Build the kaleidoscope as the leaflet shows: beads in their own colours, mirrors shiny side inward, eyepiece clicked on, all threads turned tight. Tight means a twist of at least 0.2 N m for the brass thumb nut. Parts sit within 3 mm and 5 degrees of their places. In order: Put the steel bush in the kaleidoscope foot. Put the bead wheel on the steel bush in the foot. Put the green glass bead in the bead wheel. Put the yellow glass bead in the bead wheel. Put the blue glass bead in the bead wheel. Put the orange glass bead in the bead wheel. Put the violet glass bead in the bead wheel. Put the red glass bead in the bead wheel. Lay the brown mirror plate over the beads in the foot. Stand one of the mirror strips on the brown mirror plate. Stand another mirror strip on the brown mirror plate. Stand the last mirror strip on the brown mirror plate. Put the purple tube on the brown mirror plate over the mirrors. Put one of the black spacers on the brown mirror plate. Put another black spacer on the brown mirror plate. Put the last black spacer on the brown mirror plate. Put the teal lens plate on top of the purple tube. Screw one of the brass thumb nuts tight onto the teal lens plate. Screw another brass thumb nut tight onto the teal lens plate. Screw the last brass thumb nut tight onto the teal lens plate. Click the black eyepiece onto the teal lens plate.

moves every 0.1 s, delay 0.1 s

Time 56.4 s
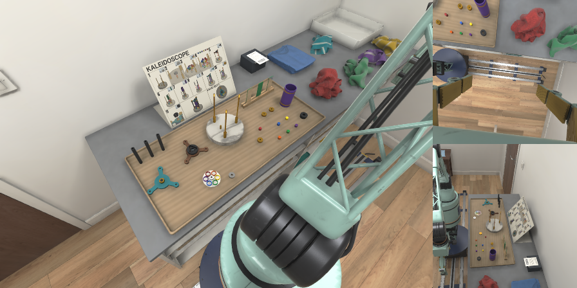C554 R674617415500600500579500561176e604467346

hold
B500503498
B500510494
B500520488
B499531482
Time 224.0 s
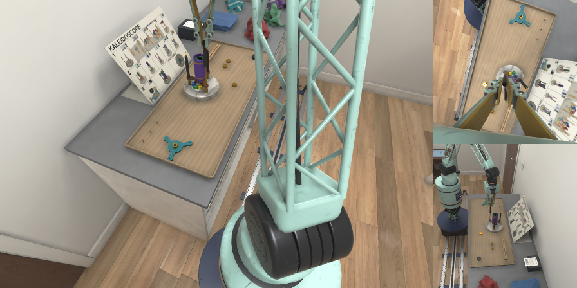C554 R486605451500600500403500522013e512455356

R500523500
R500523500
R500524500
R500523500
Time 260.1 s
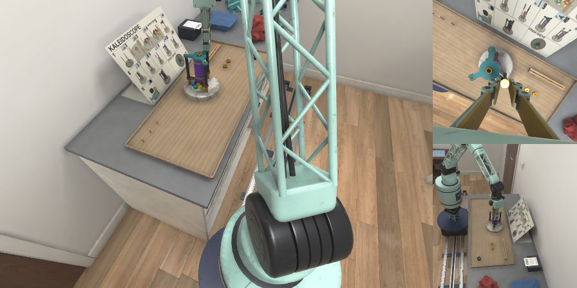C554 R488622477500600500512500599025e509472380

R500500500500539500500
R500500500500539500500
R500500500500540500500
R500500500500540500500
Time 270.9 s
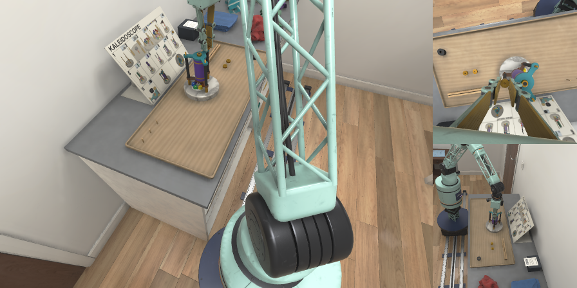C554 R488622477500600500431500428024e509473381

R500500500500533500510
R500500500500516500509
hold
R500500500500500500500
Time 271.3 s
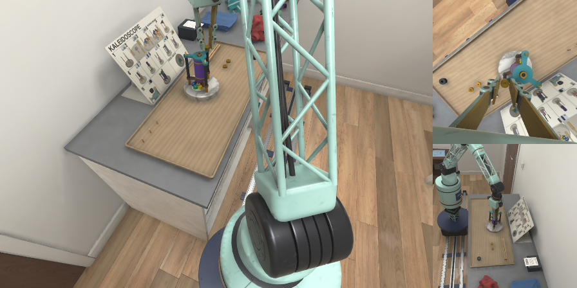C554 R488622477500600500409500459033e509473381

R500500500500492500500
R500500500500476500500
R500500500500464500500
R500500500500460500500
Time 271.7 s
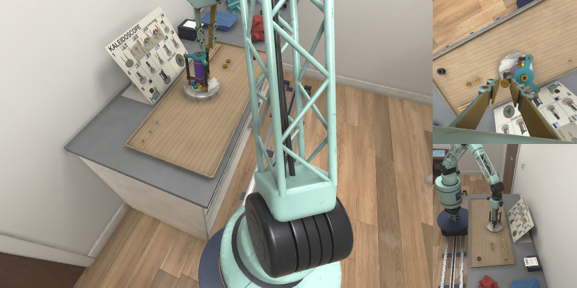C554 R488622477500600500421500439034e509473381

R500500500500459500500
R500500500500460500500
R500500500500460500500
R500500500500460500500
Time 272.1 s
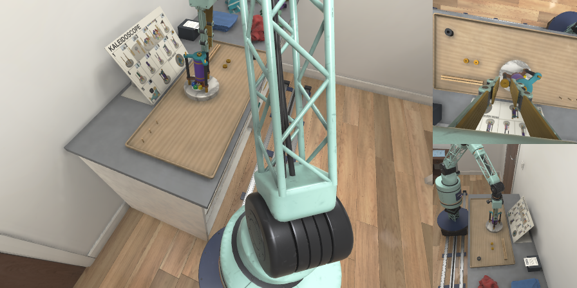C554 R488622477500600500471500404034e509473381

R500500500500461500500
R500500500500460500500
R500500500500460500500
R500500500500460500500
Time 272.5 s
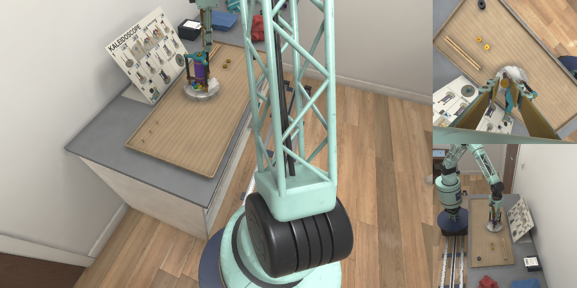C554 R488622477500600500531500405034e509473381

R500500500500460500500
R500500500500461500500
R500500500500460500500
R500500500500460500500
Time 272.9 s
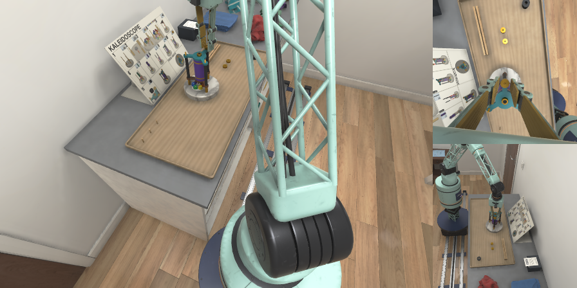C554 R488622477500600500580500440034e509473381

R500500500500460500500
R500500500500461500500
R500500500500460500500
R500500500500460500500
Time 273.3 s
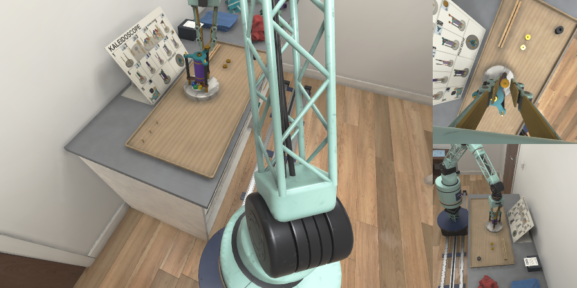C554 R488622477500600500600500497034e509473381

R500500500500460500500
R500500500500460500500
R500500500500461500500
R500500500500460500500
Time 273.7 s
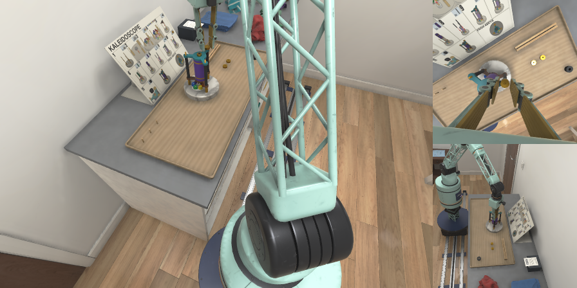C554 R488622477500600500584500555034e509473381

R500500500501460500500
R500500500501461500500
R500500499500460500500
R500500500500460500500
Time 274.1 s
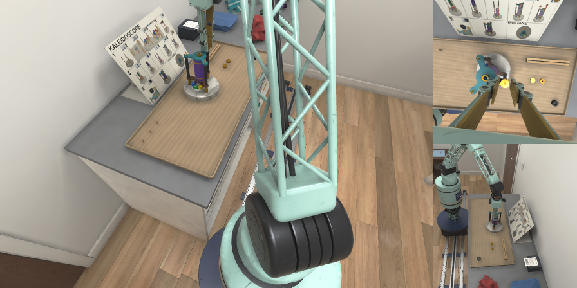C554 R488622477500600501537500593034e509472380

R500500500500460500500
R500500500500460500500
R500501500500460500500
R500500500500471500500
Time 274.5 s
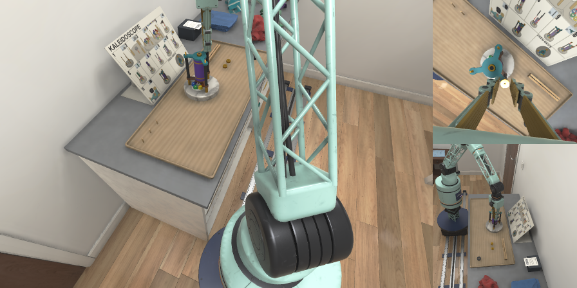C554 R488622477499600500476500597034e510473381

R500500500500488500500
hold
R500500500500500500484
hold
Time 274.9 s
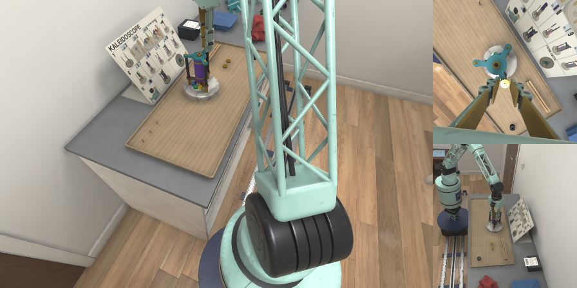C554 R488622477499600500459500591034e510473381

hold
hold
hold
hold
R500500500500516500490
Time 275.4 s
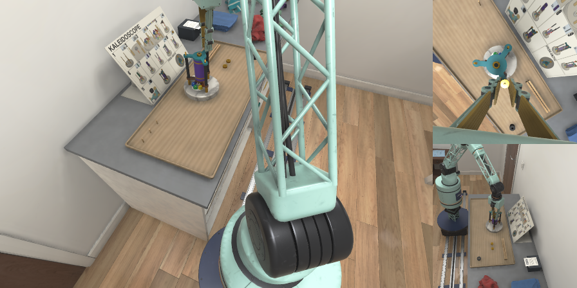C554 R488622477499600500459500591024e510473381

R500500500500531500500
R500500500500536500500
R500500500500536500500
R500500500500536500500
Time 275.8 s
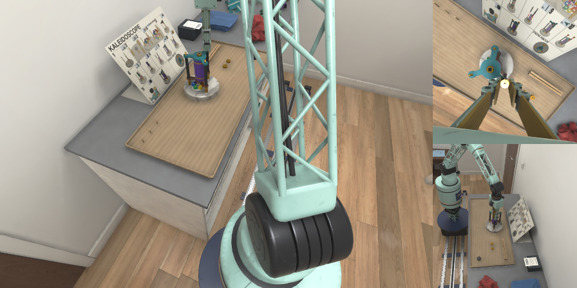C554 R488622477499600500501500600024e510473381

R500500500500534500500
R500500500500526500500
R500500500500517500500
R500500499500513500500
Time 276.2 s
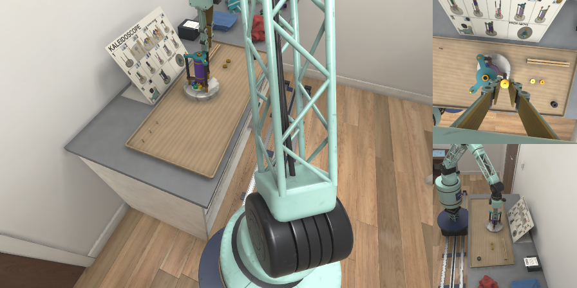C554 R488622477499600501545500589024e509472380

R500500499500512500500
R500500499500512500500
R500500499500513500500
R500500500500522500500
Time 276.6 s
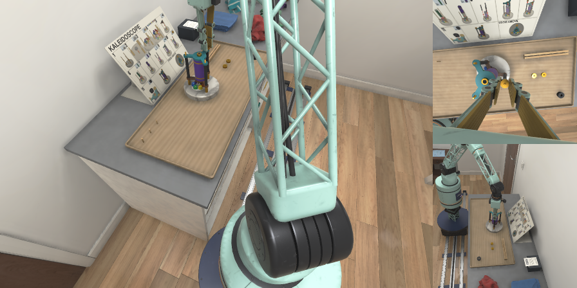C554 R488622477500600501561500579024e509472380

R500500500500531500500
R500500499500535500500
R500500499500534500500
R500500499500526500500
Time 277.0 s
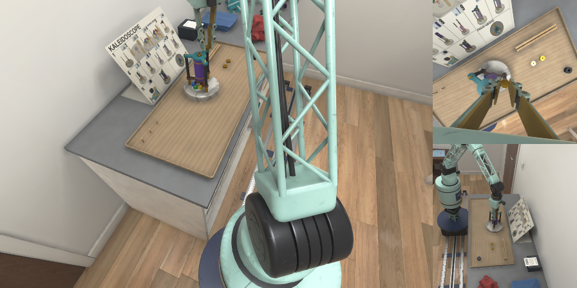C554 R488622477500600501590500544024e509472380

R500500499499517500500
R500500499499513500500
R500500499500512500500
R500500499500511500500
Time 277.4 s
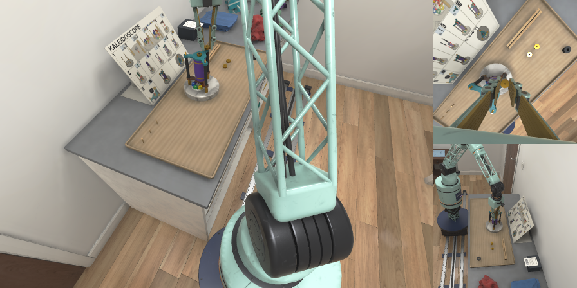C554 R488622477500600501598500518024e509473380

R500500499500513500500
R500500499500522500500
R500500499499531500500
R500500499499535500500
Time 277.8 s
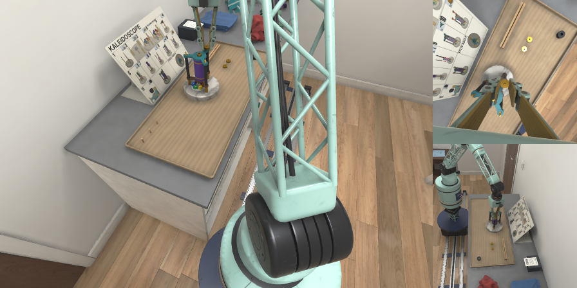C554 R488622477501600501599499489024e509472380

R500500499500536501500
R500500499500536500500
R500500499500536500500
R500500499500536501500
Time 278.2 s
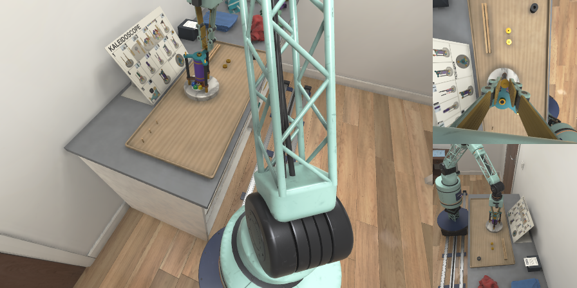C554 R488622477501600501579500439024e509473380

R500500499500536501500
R500500500500537500500
R499500500500537500500
R499500500500536501500
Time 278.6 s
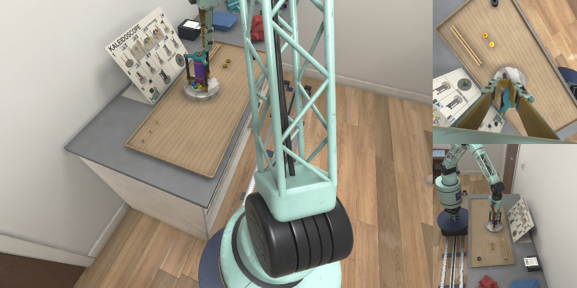C554 R488622477501600500535500406024e509473381

R500500500500535501500
R500500500500492500500
hold
hold
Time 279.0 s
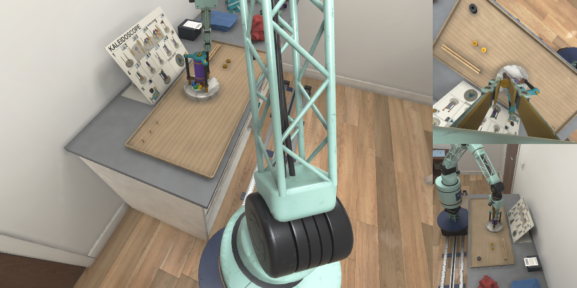C554 R488622477501600500518500402024e509473381

hold
hold
R500500500500507500500
R500500500500514500500
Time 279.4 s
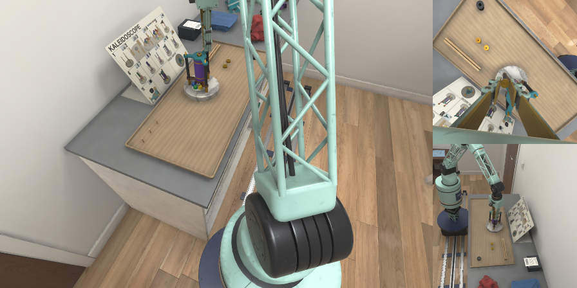C554 R488622477501600500521500402024e509473381

R500500500500518500500
R500500500500518500500
R500500500500518500500
R500500500500519500500
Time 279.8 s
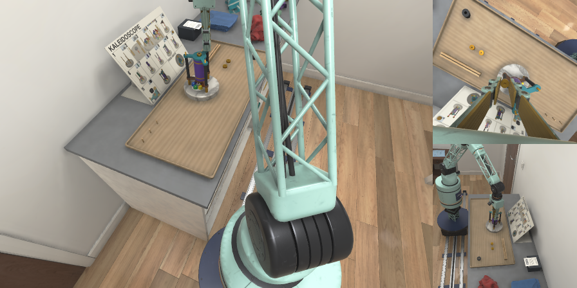C554 R488622477501600500496500400024e509473381

R500500500500519500500
R500500500500518500500
R500500500500519500500
R500500500500519500500
